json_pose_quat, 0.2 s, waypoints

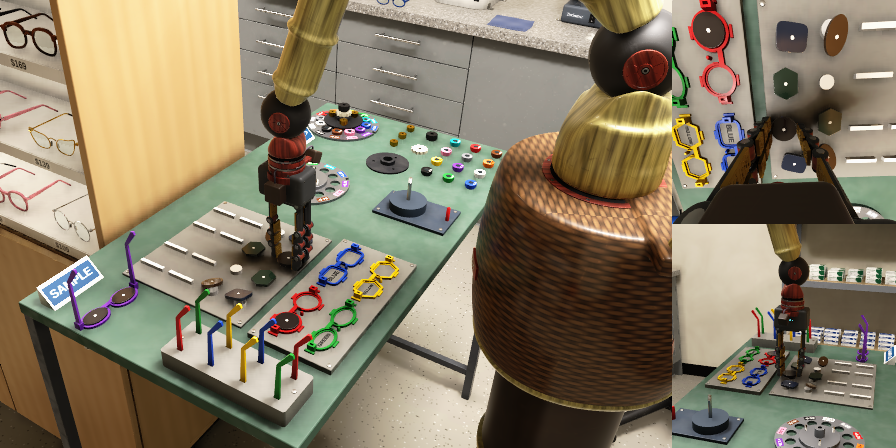R 533 -68 25, -1 0 -100, 91 -42 -1, 40. Base. Camera 378 920 754, 6 -83 -55, -100 -9 3
{"arm": {"position": [0.533, -0.068, 0.025], "rotation": [0.001, -0.844, -0.537, 0.004], "gripper": 0.040}, "base": [0.000, 0.000, 0.000]}

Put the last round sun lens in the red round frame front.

{"arm": {"position": [0.528, -0.055, 0.041], "rotation": [0.004, -0.844, -0.537, 0.005], "gripper": 0.037}}
